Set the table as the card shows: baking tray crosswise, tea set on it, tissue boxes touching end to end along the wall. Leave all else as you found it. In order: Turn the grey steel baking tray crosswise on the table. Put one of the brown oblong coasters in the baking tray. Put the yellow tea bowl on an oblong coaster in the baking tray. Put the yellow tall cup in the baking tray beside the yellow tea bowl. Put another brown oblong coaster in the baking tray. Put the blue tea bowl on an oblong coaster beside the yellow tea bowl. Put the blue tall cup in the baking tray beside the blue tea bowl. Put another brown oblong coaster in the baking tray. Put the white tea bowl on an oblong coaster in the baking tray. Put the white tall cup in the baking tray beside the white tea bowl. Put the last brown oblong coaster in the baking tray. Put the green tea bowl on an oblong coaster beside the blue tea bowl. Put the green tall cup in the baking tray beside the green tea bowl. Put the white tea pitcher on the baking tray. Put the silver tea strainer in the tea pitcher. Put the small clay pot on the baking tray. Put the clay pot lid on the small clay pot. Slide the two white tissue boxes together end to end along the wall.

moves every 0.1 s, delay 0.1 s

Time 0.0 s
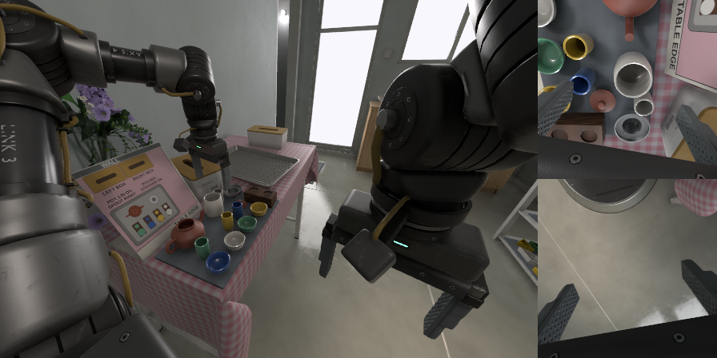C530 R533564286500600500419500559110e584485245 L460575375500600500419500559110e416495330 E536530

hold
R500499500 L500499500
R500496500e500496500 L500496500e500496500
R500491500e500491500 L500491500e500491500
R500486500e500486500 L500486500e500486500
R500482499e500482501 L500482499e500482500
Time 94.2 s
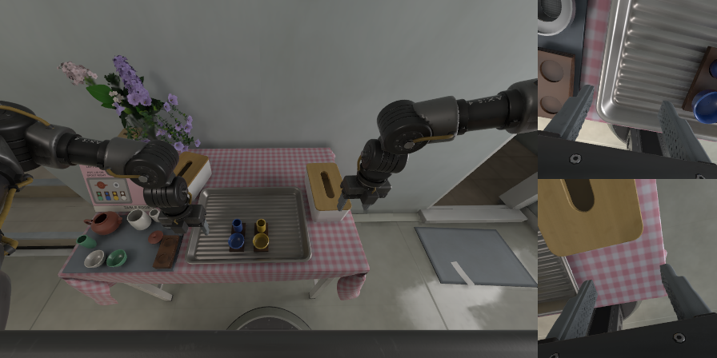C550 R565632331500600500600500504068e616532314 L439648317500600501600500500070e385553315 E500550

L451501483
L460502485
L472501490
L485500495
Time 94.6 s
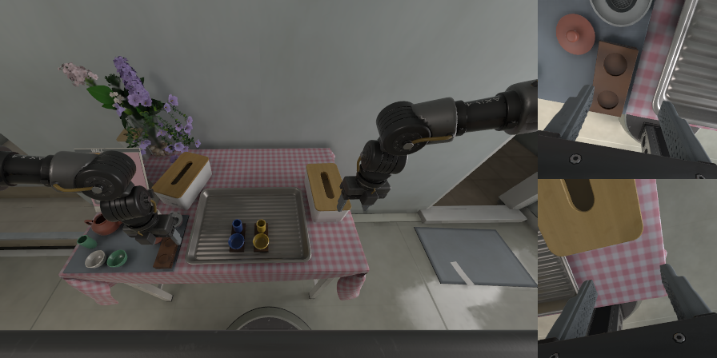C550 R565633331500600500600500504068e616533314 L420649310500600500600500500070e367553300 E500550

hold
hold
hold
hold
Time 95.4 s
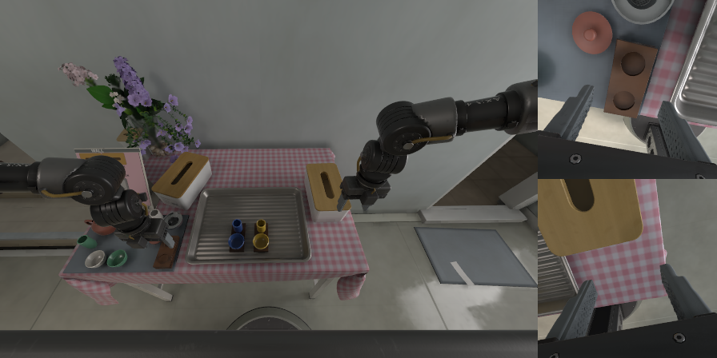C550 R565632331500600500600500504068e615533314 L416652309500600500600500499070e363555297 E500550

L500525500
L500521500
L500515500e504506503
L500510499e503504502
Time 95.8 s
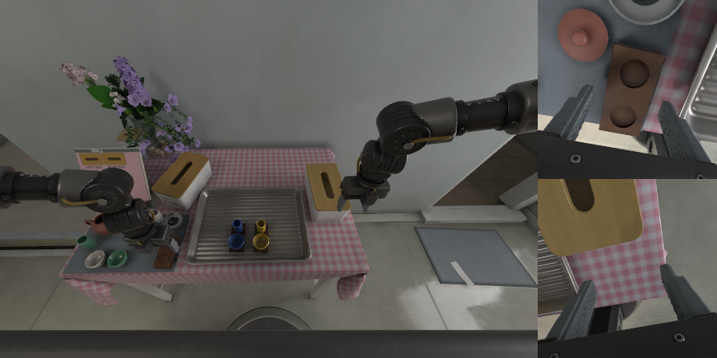C550 R565633331500600500600500504068e616533314 L416662309500600500600500499070e365562297 E500550

L501505500
hold
hold
hold
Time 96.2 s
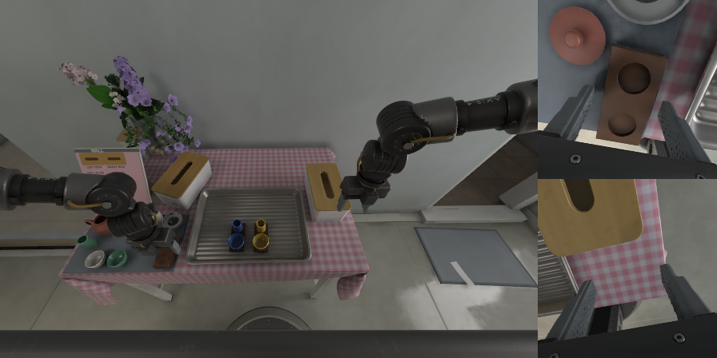C550 R565632331500600500600500504068e616533314 L416664309500600500600500499070e365563298 E500550

L500500500500500500460
L500500500500500500460
L500500500500500500460
L500500500500500500460
L500499500500500500460
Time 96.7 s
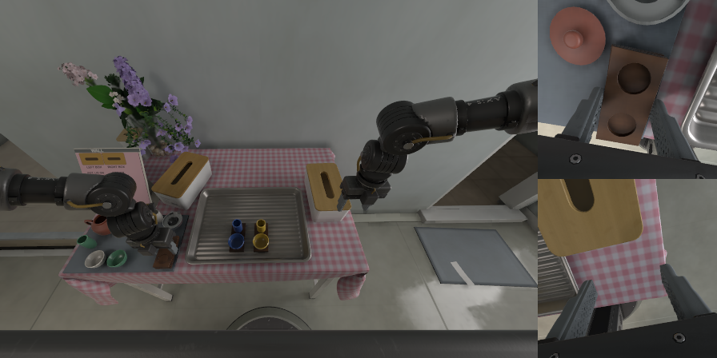C550 R565632331500600500600500504068e615533314 L416664309500600500600500499050e365563298 E500550

L500499500500500500490
L500500500500500500490
L500500500500500500490
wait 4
L500491500
L502482500
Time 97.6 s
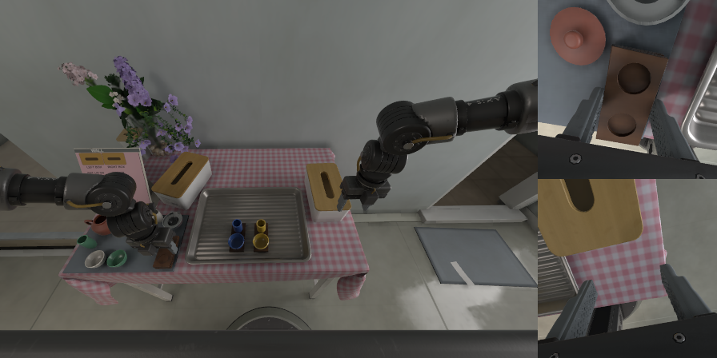C550 R565632331500600500600500504068e615533314 L416664309500600500600500499049e365563298 E500550

L507473501
L514470501
L526474503
L538482505
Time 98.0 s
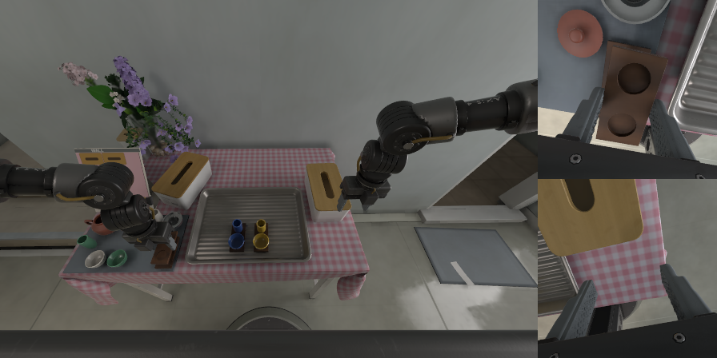C550 R565632331500600500600500504068e616533314 L419655310500600501600500499049e366557300 E500550

L548491507e545493540
L553497508
L556499509500499500500
L557500508
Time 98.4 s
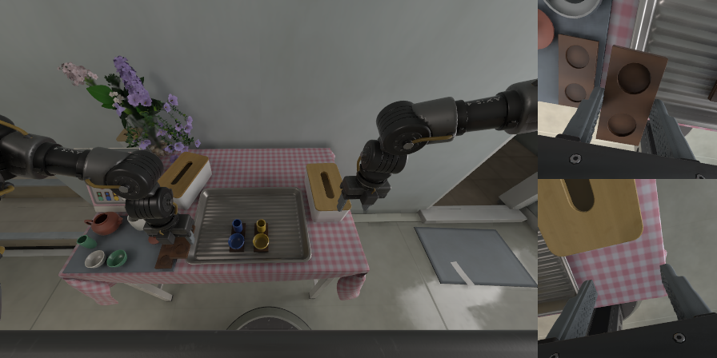C550 R565632331500600500600500504068e615533314 L437650312500600500600500499049e383554314 E500550

L558500508
L558500507
L557499508e560500518
L556499508e558498514
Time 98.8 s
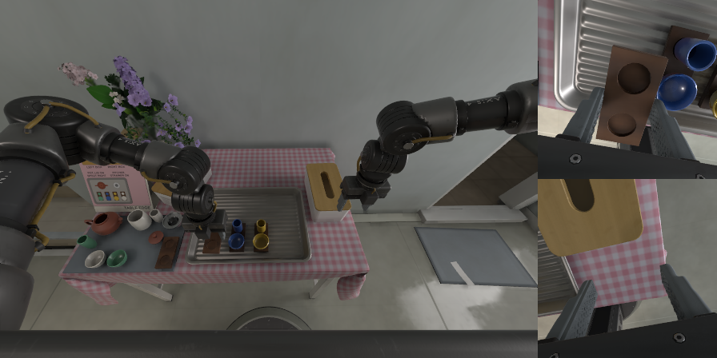C550 R565632331500600500600500504068e615533314 L460650315500600500600500500049e407556326 E500550

L557499508e558497510
L557499508500499500500e560492507
L556499508e558491502
L557501508e556498499
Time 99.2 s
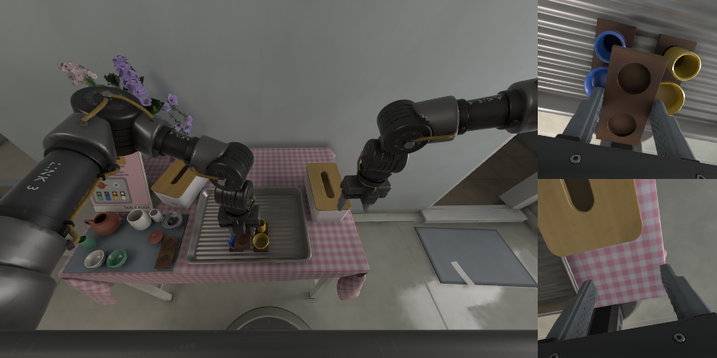C550 R565632331500600500600500504068e615532314 L483649319500600500600500501049e431554330 E500550

L557499509e553500496
L555500508500500499500
L545499506
L532499504
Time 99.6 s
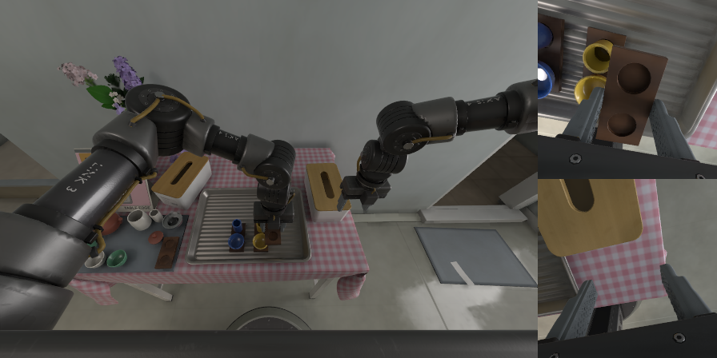C550 R565632331500600500600500504068e615533314 L507650322499600500600501501049e453554329 E500550

L517499502
L505500501
hold
hold
